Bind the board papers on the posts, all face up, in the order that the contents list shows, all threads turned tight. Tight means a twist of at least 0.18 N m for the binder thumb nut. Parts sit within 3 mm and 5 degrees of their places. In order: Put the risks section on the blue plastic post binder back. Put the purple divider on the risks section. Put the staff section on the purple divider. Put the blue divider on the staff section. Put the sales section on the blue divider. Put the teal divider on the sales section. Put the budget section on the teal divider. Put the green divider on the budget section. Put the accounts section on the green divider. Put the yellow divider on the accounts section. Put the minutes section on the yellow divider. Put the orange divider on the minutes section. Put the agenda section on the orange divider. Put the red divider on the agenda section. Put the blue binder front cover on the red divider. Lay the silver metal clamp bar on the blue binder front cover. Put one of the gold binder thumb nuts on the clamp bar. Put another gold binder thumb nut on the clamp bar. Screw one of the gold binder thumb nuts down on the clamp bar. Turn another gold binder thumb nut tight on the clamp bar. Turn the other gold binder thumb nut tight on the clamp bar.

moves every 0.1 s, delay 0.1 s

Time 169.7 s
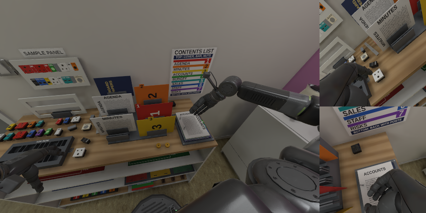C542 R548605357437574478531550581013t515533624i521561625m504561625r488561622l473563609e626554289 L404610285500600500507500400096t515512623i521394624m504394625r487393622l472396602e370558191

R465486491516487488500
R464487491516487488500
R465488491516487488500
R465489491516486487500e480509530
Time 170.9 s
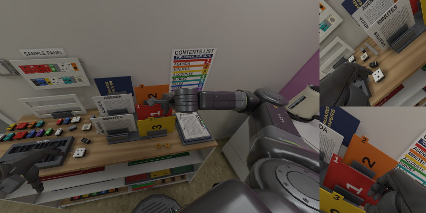C542 R508595346488597519484480597013t515533624i521561625m504561625r488561622l473563609e598565323 L405610286500600500507500400096t515512623i521394624m504394625r487393622l472396602e370559191

R478505493510491492500
R486508495507494495500e482503508
R494510498504497497500
R499507500
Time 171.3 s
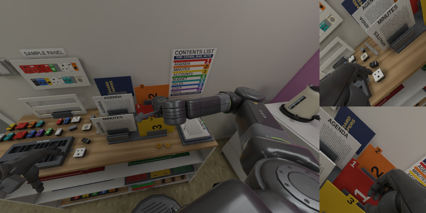C542 R500597344495595530471470591013t515533624i521561625m504561625r488561622l473563609e586567330 L405610286500600500507500400096t515512623i521394624m504394625r487393622l472396602e371559191

R501504500
hold
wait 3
R502500500
hold
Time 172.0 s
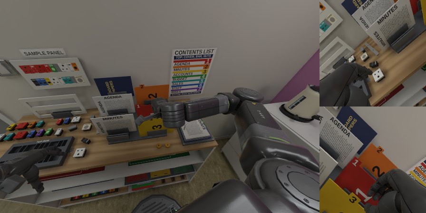C542 R500598344495595531471469591013t515533624i521561625m504561625r488561622l473563609e585568330 L405610286500600500507500400096t515512623i521394624m504394625r487393622l472396602e370559191

R502500500
hold
hold
hold
R501502500
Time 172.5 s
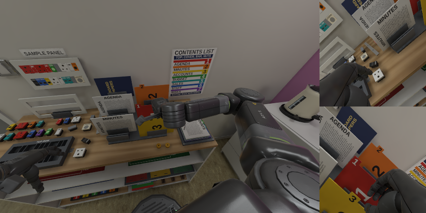C542 R500598344495595531471469591013t515533624i521561625m504561625r488561622l473563609e586568330 L405610286500600500507500400096t515512623i521394624m504394625r487393622l472396602e370559191

R501505500
R501511500
R501516500
R501518500
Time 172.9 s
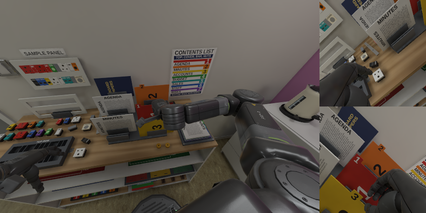C542 R500602344495595531471469591013t515533624i521561625m504561625r488561622l473563609e586569330 L405610286500600500507500400096t515512623i521394624m504394625r487393622l472396602e370559191

R500517500t500503500i500497500m500497500r500496500l500497500
R500513500t500505500i500495500m500495500r500494500l500495500
R500508500i500495500m500495500r500494500l500495500
Rt500505500i500494500m500494500r500494499l500495500
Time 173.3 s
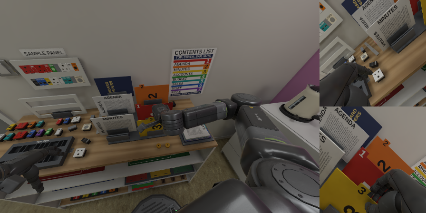C542 R500608344495595531471469591006t515536624i521558626m504557626r488557622l473560609e586573329 L405610286500600500507500400096t515512623i521394624m504394625r487393622l472396602e370559191

Rt500504500i500494500m500494500r500495499l500495500
Rt500504500i500495500r500497500l500495500
Rt500507498i500495498m500498499r500496500l500494500
R501500500t502523490i499488494m501496497
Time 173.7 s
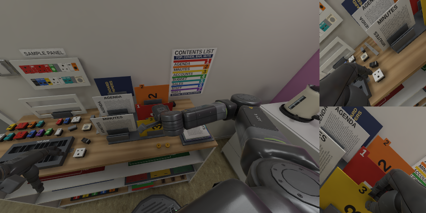C542 R500608344495595531471469591000t515538625i521554627m504552626r488551622l473554610e587573328 L405610286500600500507500400096t515512623i521394624m504394625r487393622l472396602e370559191

Rt505535480i499481490m501492494
Rt505537478i499479489m501490494r501494497
R500498501i499477489m501489494r501493496l500499500
R500495501t504534480
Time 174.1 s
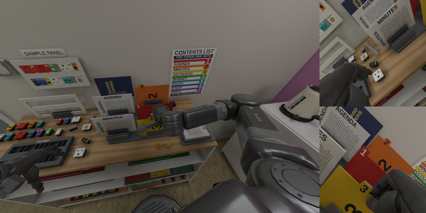C542 R500609344495595530471470591000t516542623i519553625m505552625r487551622l473550609e587573328 L405610286500600500507500400096t515512623i521394624m504394625r487393622l472396602e370559191

R500490501498500501500
R501484500496500500500
R501477501493501499500e498484504
R500471502490501498500e497478506
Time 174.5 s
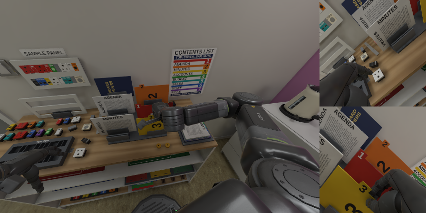C542 R500604344495596527470473592000t517542623i522553626m507552625r487550621l473549609e587571329 L405610286500600500507500400096t515512623i521394624m504394625r487393622l472396602e370559191

R502466503487501499500
R506464504487502500500
R512465505487505503500
R519470506487509506500
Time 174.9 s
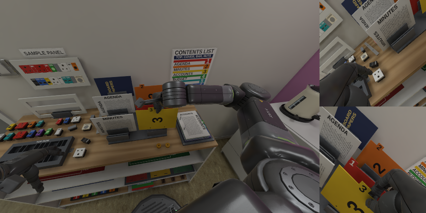C542 R502591345496599511472489595000t517542623i522553626m507551625r488548621l473549610e587563330 L405610286500600500507500400096t515512623i521394624m504394625r487393622l472396602e370559191

R526477508486512508500
R531482510485515510500
R533485510485516510500
R534486510485516511500
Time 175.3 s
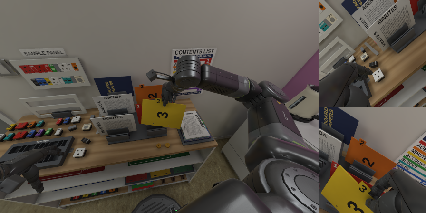C542 R512582347484598493490506599000t517542623i522553626m507551625r488548620l473549610e595559326 L405610286500600500507500400096t515512623i521394624m504394625r487393622l472396602e370559191

R534487510484516511500
R534488510484516511500
R534487510484516511500
R534487510485516510500i497476488r501497499
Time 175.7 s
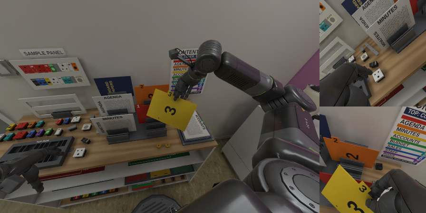C542 R524577350466591477510527596000t517542623i522553626m507551625r488548620l473549610e607558317 L405610286500600500507500400096t515512623i521394624m504394625r487393622l472396602e370559191

R534489510484516510500
R533492509484516511500
R533495509484517511500
R534499509485516511500
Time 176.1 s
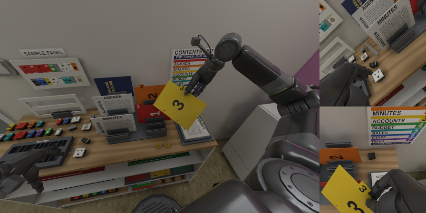C542 R537573354446578468524550583000t517542623i522553626m507551625r488548621l473549610e615557308 L405610285500600500507500400096t515512623i521394624m504394625r487393622l472396602e370559191

R534503509484516511500
R533506508484516511500
R533507508484516510500
R532508508485516510500
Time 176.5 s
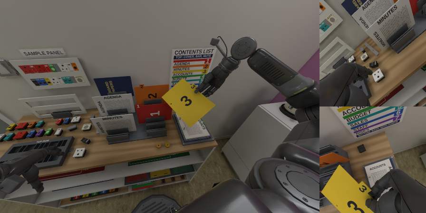C542 R550573357428561467531571563000t517542623i522553626m507551625r488548621l473549610e621555299 L404610286500600500507500400096t515512623i521394624m504394625r487393622l472396602e370559191

R532512508484516510500
R531516507485516511500
R529525507486515510500
R527537506487513509500
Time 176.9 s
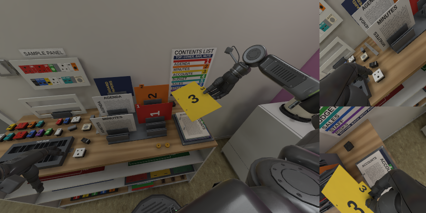C542 R562578360413543474531587539000t517542623i522553626m507551625r488548621l473549610e625554292 L404610286500600500507500400096t515512623i521394624m504394625r487393622l472396602e370559191

R522545505489511507500
R518548504491510506500i497476487m498489494r501496498
R513541503493507504500
R508529502496505503500
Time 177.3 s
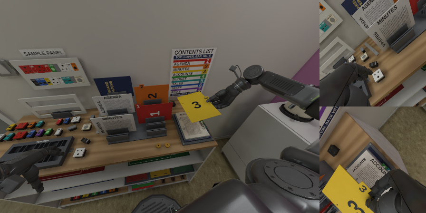C542 R571596362406530482526594522000t517542624i522553626m506551625r488548621l473549610e627552288 L404610286500600500507500400096t515512623i521394624m504394625r487393622l472396602e370559191

R503515501498502501500m499491496
R501506500499501500500
Rm500493496
Rm501494497
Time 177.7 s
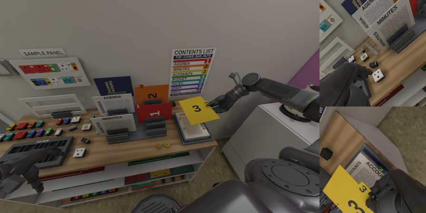C542 R573602363405527484525595518000t517542624i522553626m503550625r488548621l473549610e627553288 L404610286500600500507500400096t515512623i521394624m504394625r487393622l472396602e370559191

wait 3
R498498500
R497498500
hold
Rt502534480m501493496r500497498
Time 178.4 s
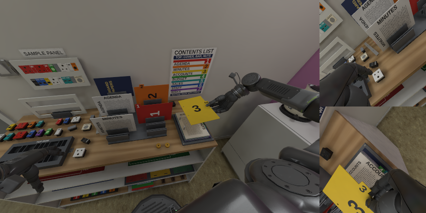C542 R572602362405528484525595518000t517542624i522553626m504551625r488548621l473549610e627553288 L404610286500600500507500400096t515512623i521394624m504394625r487393622l472396602e370559191

hold
hold
R498503500
R497508500501500499500
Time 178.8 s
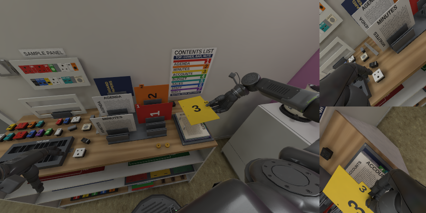C542 R572602363405528484525595518000t517542623i522553626m505551625r488548620l473549610e627553288 L404610286500600500507500400096t515512623i521394624m504394625r487393622l472396602e370559191

R496515500502499497500
R495520500503499495500
R494523499504499494500
R494523499504500495500
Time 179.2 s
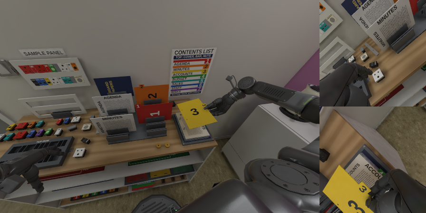C542 R571609362407532484529593521000t517542623i522553626m505551625r488548620l473549610e626553289 L404610286500600500507500400096t515512623i521394624m504394625r487393622l472396602e370559191

R496518499503500496500t501534480i497475486m500492496
R497512500502500497500
R498505500
hold
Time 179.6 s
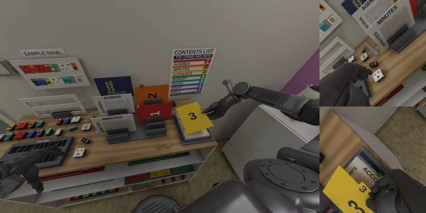C542 R570616362409538485534591525000t517542624i521553626m504551625r488548621l473549610e626554289 L404610286500600500507500400096t515512623i521394624m504394625r487393622l472396602e370559191

Rm501493497
hold
hold
R499503500
R499506500500501501500
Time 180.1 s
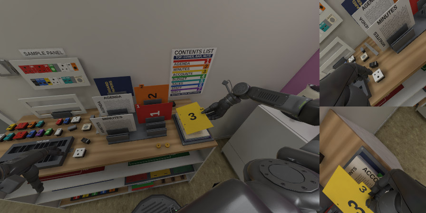C542 R570616362409538485534591525000t517542624i521553625m504551625r488548621l473549610e626554289 L404610286500600500507500400096t515512623i521394624m504394625r487393622l472396602e370559191

R499507500
R500505500
R500503500
R501502501
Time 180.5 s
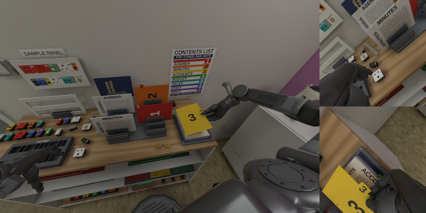C542 R570619362408537486533591525000t517542624i521553625m504551625r488548621l473549610e626554289 L404610286500600500507500400096t515512623i521394624m504394625r487393622l472396602e370559191

R502501501
R503501501
R502502500500500501500
R501504500500500502500
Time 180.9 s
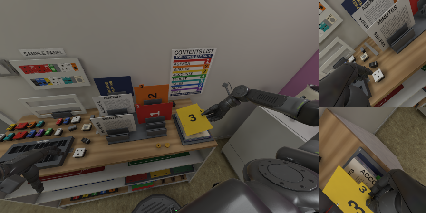C542 R571619362408537486533591525000t517542624i521553625m504551625r488548621l473549610e626554290 L404610286500600500507500400096t515512623i521394624m504394625r487393622l472396602e370559191

R501509500500500505500t500534481m500492496
R501513500499500508500
R501515500499500509500
R500515501499500507500
